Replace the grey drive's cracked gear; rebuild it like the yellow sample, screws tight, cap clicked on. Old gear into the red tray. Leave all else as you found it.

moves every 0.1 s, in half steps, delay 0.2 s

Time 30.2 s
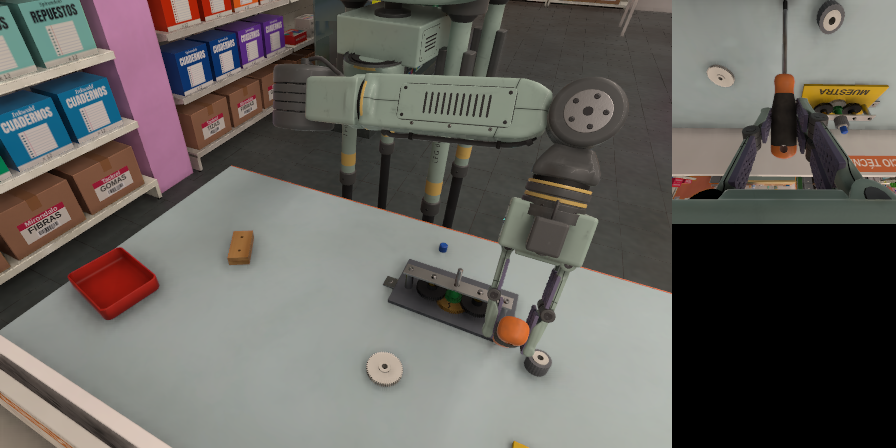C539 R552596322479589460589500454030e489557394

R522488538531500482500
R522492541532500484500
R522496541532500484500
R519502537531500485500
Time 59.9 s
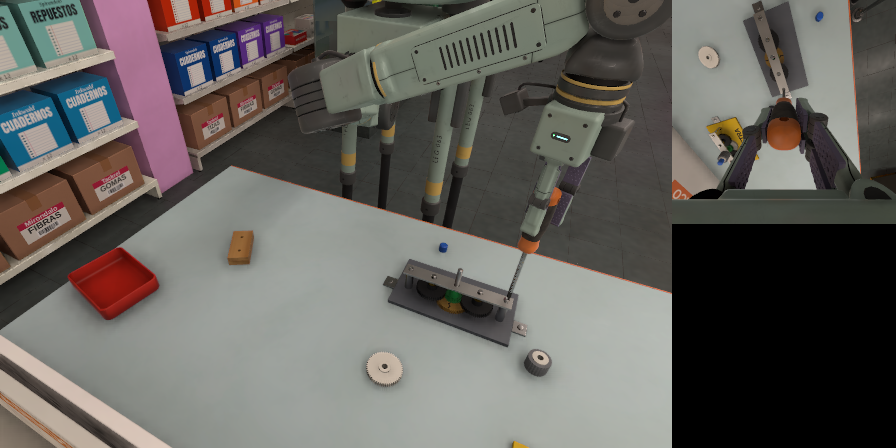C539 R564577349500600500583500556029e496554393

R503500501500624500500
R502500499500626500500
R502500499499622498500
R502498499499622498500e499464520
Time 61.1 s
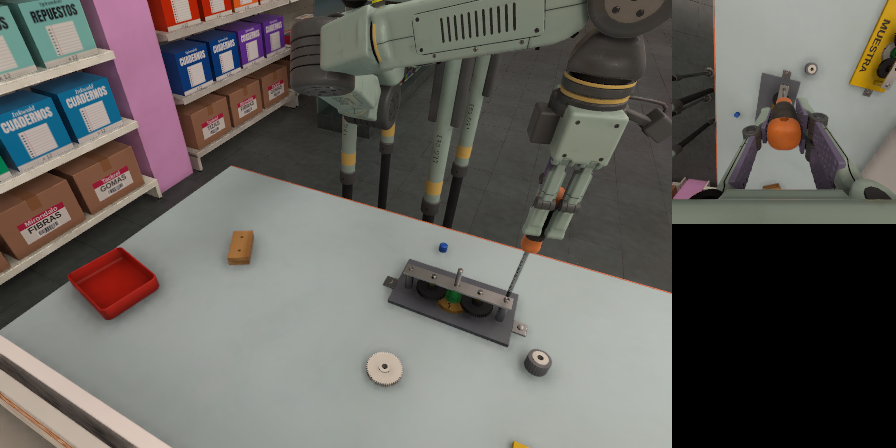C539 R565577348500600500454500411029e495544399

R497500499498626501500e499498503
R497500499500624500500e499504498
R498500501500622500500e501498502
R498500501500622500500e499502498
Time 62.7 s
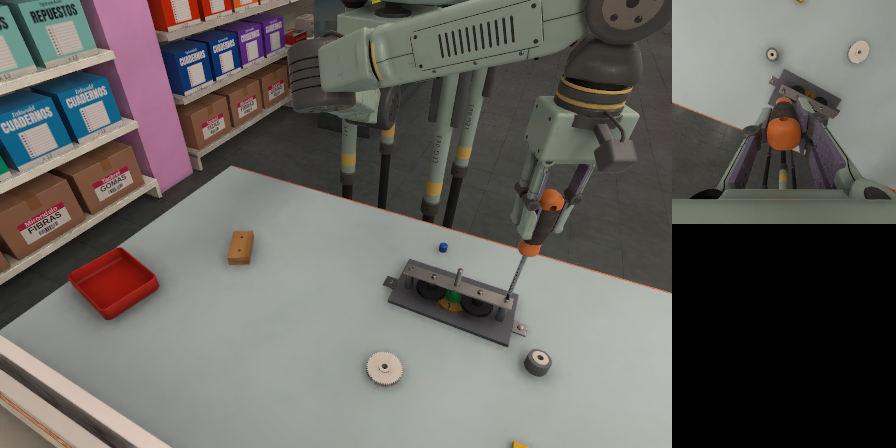C539 R565578348500600499402500480029e495552394

R501502502500374500500e499502498
R500502500503376501500
R501502502501376502500e499496503
R499502503501376502500e498500501
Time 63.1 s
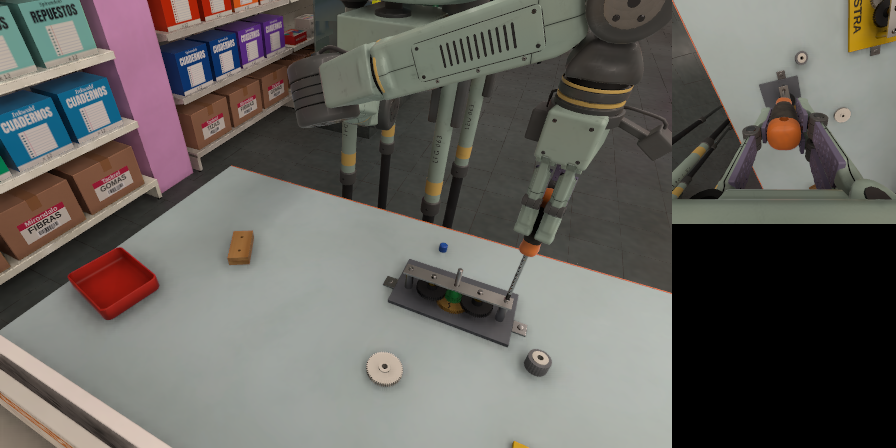C539 R565578348500600499453499412029e495554393

R498502501500376500500
R498502501501376502500e498500501
R498502501501374502500
R498502501500378500500e497502499
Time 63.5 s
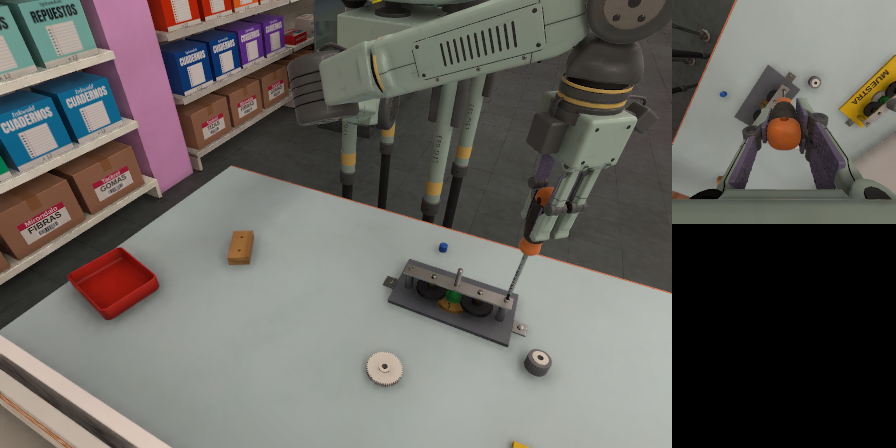C539 R565578349501600500539499408029e495554393

R497502499500378500500e498494504
R497502499501378502500
R497502499499374503500e499496503
R497502499498374501500e497500499
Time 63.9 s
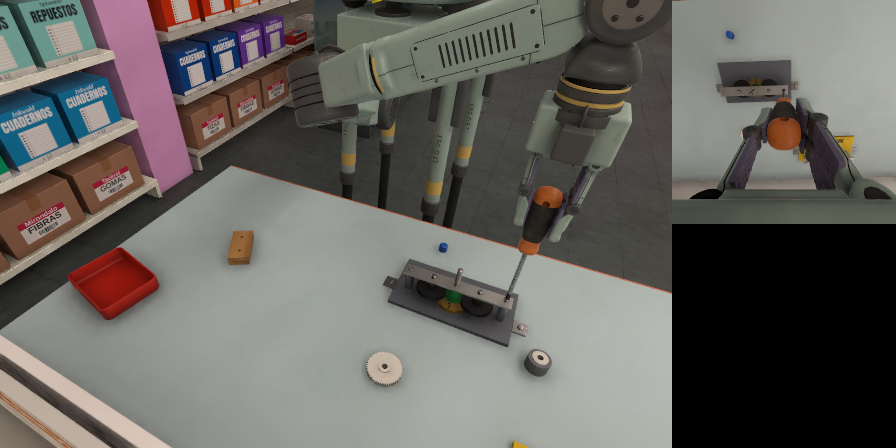C539 R565578349501600500595499470029e495554393

R497502499500376500500
R499502498500382500500
R499502498499424503500
hold
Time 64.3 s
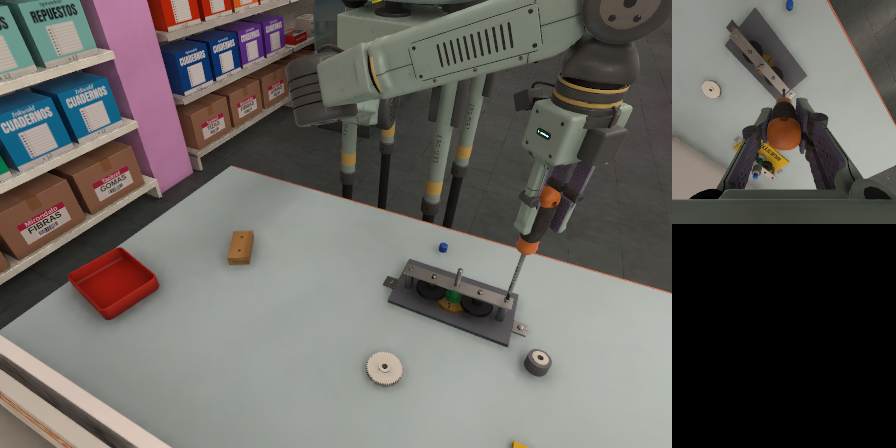C539 R564578349500600500583500555029e495556392

hold
R500502500500500500500
hold
hold
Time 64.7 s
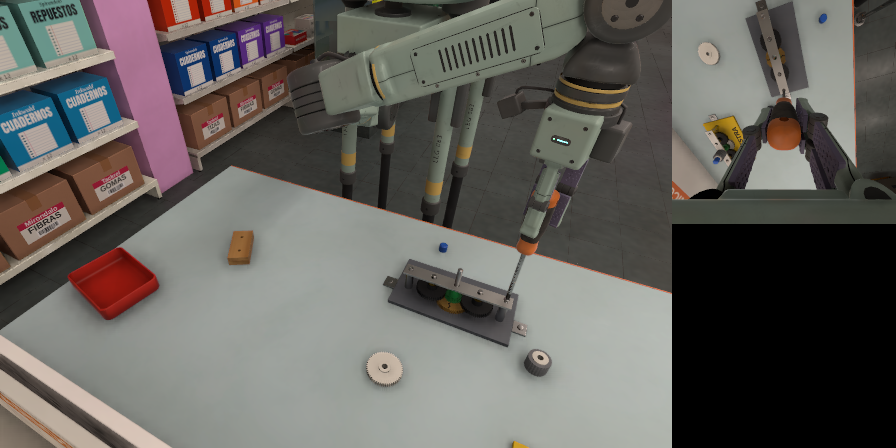C539 R564578349500600500568500573029e495556392

R500496500
R500490500500510500500
R502490499500550500500
R503494501500594500500
R503498501500618500500
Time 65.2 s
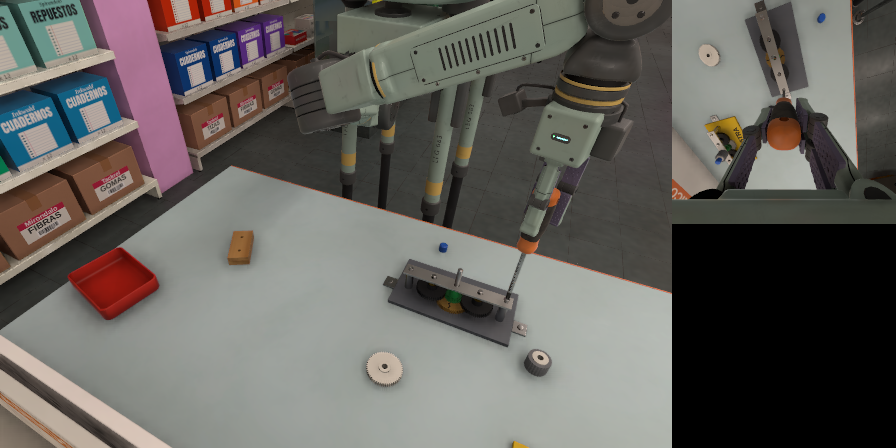C539 R564577349500600500578500563029e496555392

R501500502500622500500
R501498502500624500500
R502498499499624498500
R502498499499624498500e499464520
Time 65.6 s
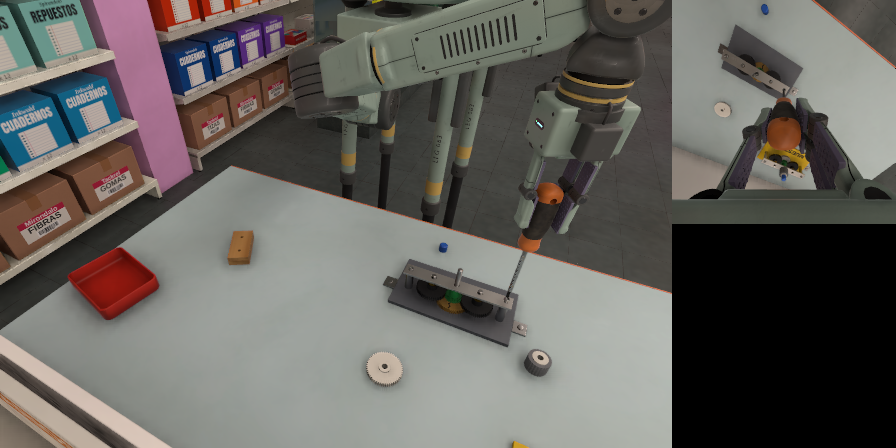C539 R564577349500600500598500482029e495550395

R502500499500622500500
R502500499500626500500e501478513
R501500497499626498500e499494503
R501500497499624498500e500500500
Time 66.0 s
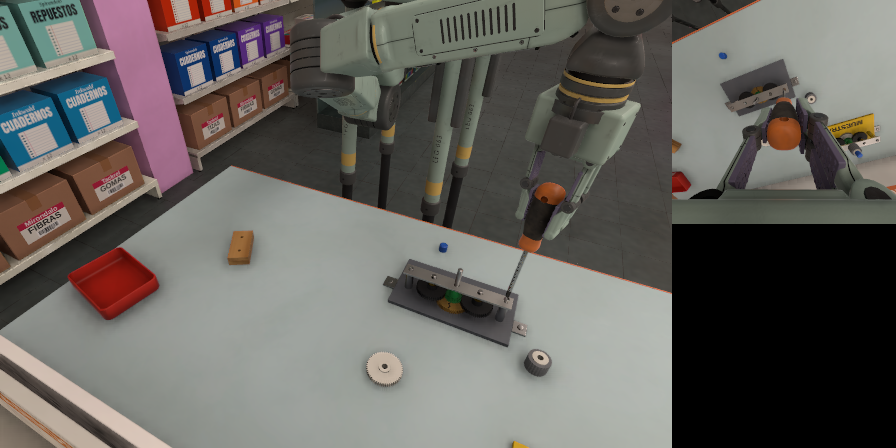C539 R565576349500600500549500413029e495544398

R501498497500620500500e502500499
R501500497500624500500e502500499
R499500498500624500500e500500500
R497500499500626500500e500502500
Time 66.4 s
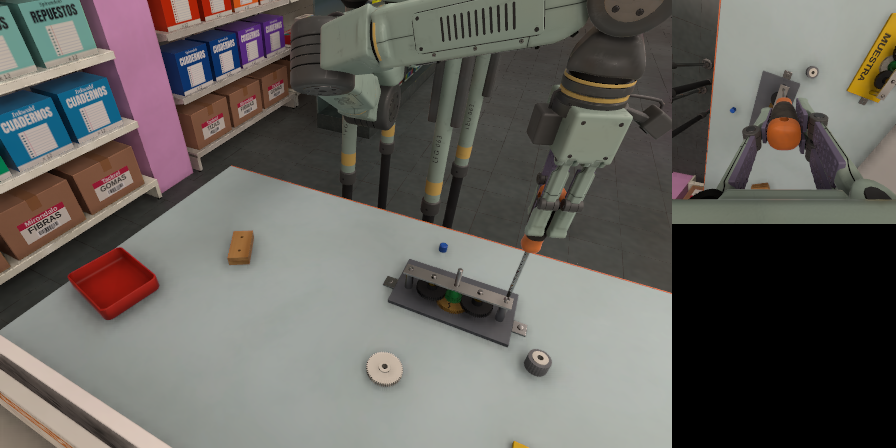C539 R565576348500600499465500406029e495544398

R497498499500624500500e500500500
R499500498500622500500e500500500
R499500498500624500500e500500500
R498500501500626500500e499494506
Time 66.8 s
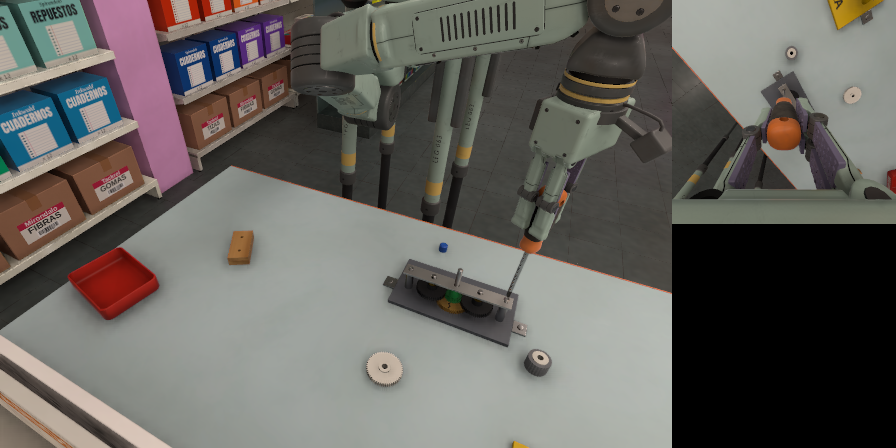C539 R565576348500600499405500468029e495544398

R498500501500624500500e498500501
R498500501500622500500e497498502
R498500501500616500500e498506497
R498506501500576500500
